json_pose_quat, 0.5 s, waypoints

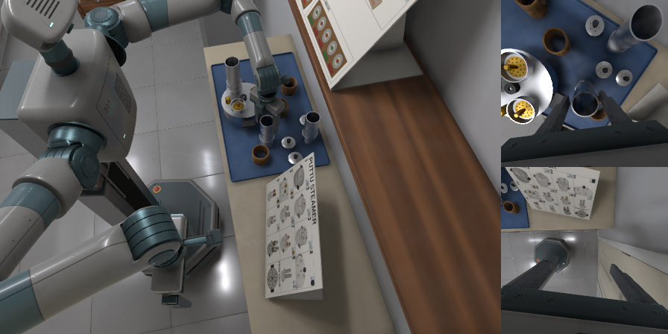R 370 -476 474, 0 0 -100, 0 -100 0, 128. L 565 137 127, 0 0 -100, 73 -69 0, 73. Base. Camera 531 -618 1209, -3 47 -88, 100 -1 -4
{"right": {"position": [0.370, -0.476, 0.474], "rotation": [0.001, -1.000, 0.000, 0.001], "gripper": 0.128}, "left": {"position": [0.565, 0.137, 0.127], "rotation": [0.002, 0.918, 0.396, -0.001], "gripper": 0.073}, "base": [0.000, 0.000, 0.000]}

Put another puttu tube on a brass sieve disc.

{"right": {"position": [0.370, -0.475, 0.474]}, "left": {"position": [0.565, 0.136, 0.125], "rotation": [-0.003, 0.916, 0.400, -0.001], "gripper": 0.043}}
